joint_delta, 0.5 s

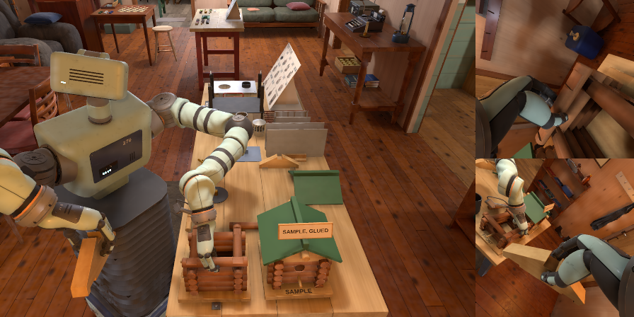R joints 94 83 -35 90 144 -109 29, 529 -292 380, 0 0 -100, 71 70 0, 20, tips 13 21 105, 18 54 105, 3 54 105. L joints 102 34 -76 92 81 -76 51, 581 -52 132, 21 21 -95, -62 78 3, 20, tips 13 -23 104, 17 -55 105, 3 -55 105. Torso joints 152. Base. Camera 960 -430 836, -51 64 -58, 79 62 0

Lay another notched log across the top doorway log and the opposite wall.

R500500500500500500500485t501518495i499490497m500495498 L493488490491492500491485t500486496i500507498m500505498 B500500500
